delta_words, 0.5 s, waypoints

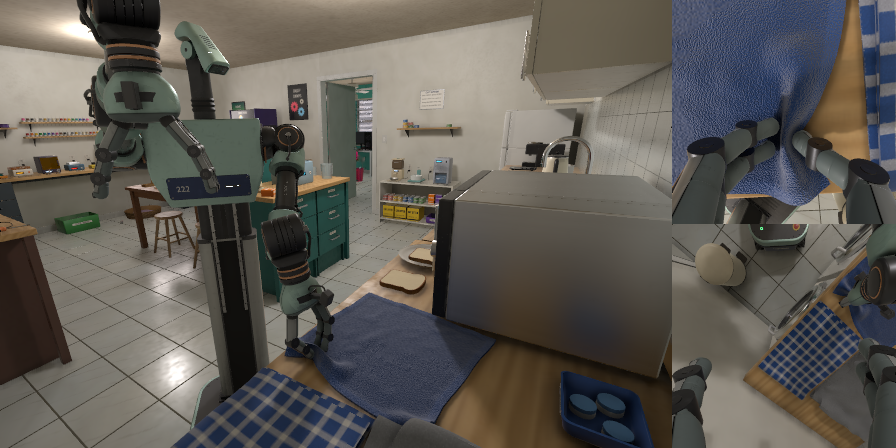R -258 73 466, 0 100 0, 98 0 21, 126, tips 0 -75 146, 12 74 147, -12 74 147. L -54 418 552, 20 98 -8, -67 8 -74, 13, tips 0 16 145, 12 -13 147, -12 -15 146. Camera 1347, -1 29 96, 100 3 0

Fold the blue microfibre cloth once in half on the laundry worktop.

R right 1 L right 5 down 1 away 4 tipaway 0 close 13t500493500i500509500m500509500
